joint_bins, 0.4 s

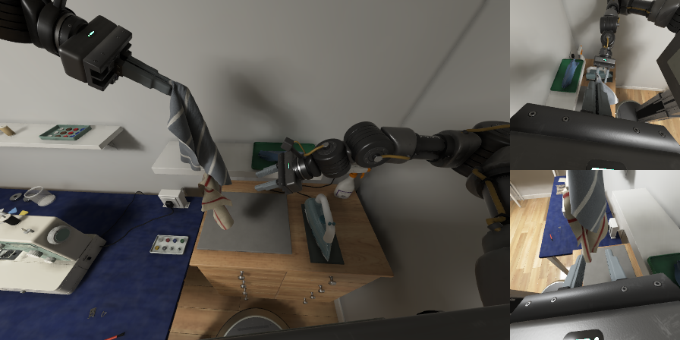R joints 89 46 -93 128 -31 -8 -100, 469 -52 1257, 22 80 -56, 97 -14 17, 38. L joints 127 49 -95 105 -38 46 -100, 486 133 1530, 3 -83 -55, -96 14 -26, 2. Torso joints 947. Base. Head -5 45. Camera 131 -7 1645, 70 -6 -71, -9 -100 0

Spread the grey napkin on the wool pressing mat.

128 128 128 128 128 128 128 88 128 128 128 128 128 128 128 6 128 128 128 128 128 128
